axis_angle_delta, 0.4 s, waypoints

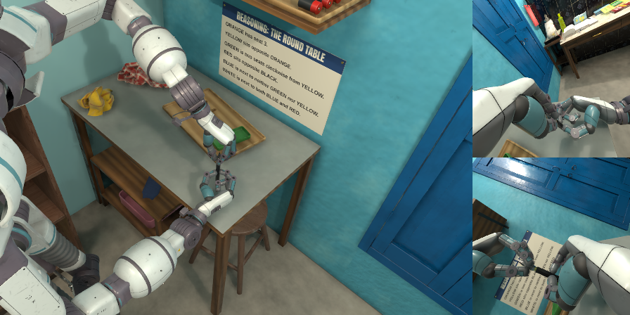R 570 193 106, 13 96 24, 99 -14 2, 0, tips 24 43 134, 27 69 136, 8 56 79. L 563 191 177, -1 -1 -100, -90 44 0, 0, tips 21 -47 153, 34 -66 155, 9 -68 153. Base. Camera 368 -681 1110, 20 67 -72, 98 -20 8

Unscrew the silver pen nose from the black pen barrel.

right position: 0.0 -0.1 0.0; rotation: 0.99 0.03 -0.15 0.1; thumb: 0.1 1.1 -0.5; index: 0.2 -1.1 -0.8; middle: 0.0 0.0 0.0
left position: 0.0 -0.2 0.0; rotation: 0.01 -0.01 1.00 43.1; thumb: 0.1 -0.8 -0.2; index: -0.2 0.5 -0.2; middle: 0.0 0.3 -0.2
base: 0.0 0.0 0.0
